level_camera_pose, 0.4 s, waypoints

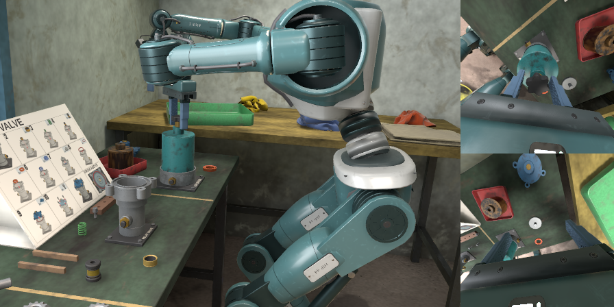R -223 174 1447, 0 100 0, 32 0 95, 110. L -133 244 1204, 0 100 1, -56 -1 83, 50. Base. Camera 1057, 1 26 97, 100 -5 0
R444543612500600500532500595110 L467561551500600501444499583050 B500500500

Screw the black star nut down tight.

L467561551500600501417500556029
